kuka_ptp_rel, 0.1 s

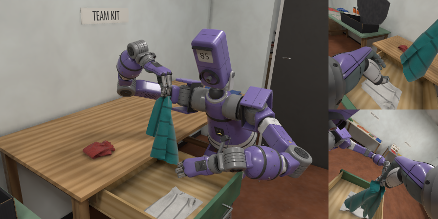R joints 138 46 -50 99 126 -84 -13, 427 -80 1147, 3 27 -96, 10 96 27, 0, tips 12 41 125, 21 50 125, 3 52 126, -13 47 122. L joints 100 50 -54 93 120 -67 9, 518 89 907, -50 -58 -65, -76 65 0, 30, tips 15 -25 124, 21 -69 125, 4 -69 125, -12 -70 122. Torso joints 265. Base. Camera 1343 557 1491, -77 -54 -35, -58 81 3

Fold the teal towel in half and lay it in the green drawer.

R: PTP_REL {A1 0.00, A2 -0.22, A3 -0.08, A4 -0.08, A5 -0.12, A6 -0.09, A7 -0.24}
L: PTP_REL {A1 -0.01, A2 -0.01, A3 0.01, A4 -0.05, A5 0.01, A6 -0.02, A7 -0.04}
L: GRIP(29.8)
